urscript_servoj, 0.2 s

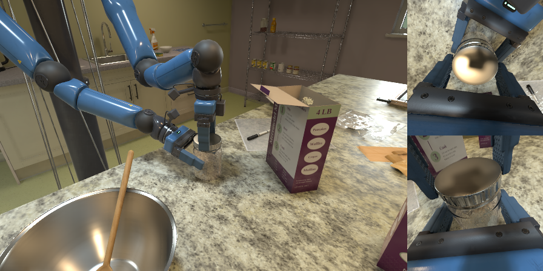R joints -50 35 38 -85 -17 -89, 602 299 62, 80 51 -31, 53 -85 0, 83. L joints 9 32 81 0 -113 38, 604 300 122, 0 0 -100, -73 68 0, 79. Torso joints 788. Camera 1094 -1 438, -76 45 -47, 51 86 -1
servoj([-0.8654, 0.6056, 0.6557, -1.4922, -0.2892, -1.5565]) # right
rq_move(30) # right
servoj([0.1597, 0.5601, 1.4161, 0.0000, -1.9785, 0.6604]) # left
rq_move(41) # left
set_torso([0.788])

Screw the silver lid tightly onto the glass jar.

servoj([-0.8661, 0.6019, 0.6636, -1.4884, -0.2900, -1.5608]) # right
rq_move(57) # right
servoj([0.1583, 0.5566, 1.4174, -0.0015, -1.9761, 0.2002]) # left
rq_move(68) # left
